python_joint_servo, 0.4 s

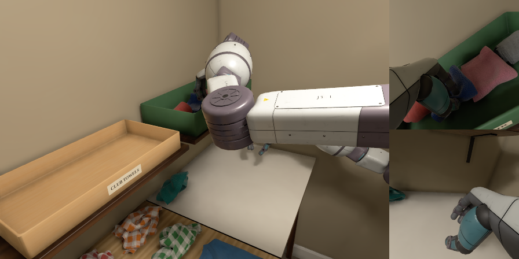R joints 12 18 2 110 25 -68 28, 649 -257 905, 18 39 -90, 96 -25 8, 44, tips 21 26 153, 30 90 155, 6 90 154. L joints 86 16 -72 85 41 -89 66, 802 -75 1193, 5 1 -100, -100 -8 -5, 6, tips 20 -45 152, 30 -71 154, 6 -72 154. Torso joints 569. Base. Camera 200 774 1518, 57 -71 -41, -79 -61 -5
right.servo_j([0.206, 0.312, 0.028, 1.924, 0.445, -1.179, 0.485])
right.gripper.move(0.044)
right.move_thumb(0.021, 0.026, 0.153)
right.move_index(0.030, 0.090, 0.155)
right.move_middle(0.006, 0.090, 0.154)
left.servo_j([1.503, 0.281, -1.248, 1.483, 0.717, -1.560, 1.149])
left.gripper.move(0.006)
left.move_thumb(0.020, -0.045, 0.152)
left.move_index(0.030, -0.071, 0.154)
left.move_middle(0.006, -0.072, 0.154)
torso.move(0.569)
base.move(0.000, 0.000, 0.000)

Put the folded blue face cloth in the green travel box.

right.move_thumb(0.021, 0.025, 0.153)
right.move_middle(0.006, 0.089, 0.154)
left.servo_j([1.488, 0.270, -1.230, 1.446, 0.773, -1.574, 1.122])
left.gripper.move(0.000)
left.move_thumb(0.023, -0.055, 0.149)
left.move_index(0.029, -0.066, 0.152)
left.move_middle(0.006, -0.069, 0.153)
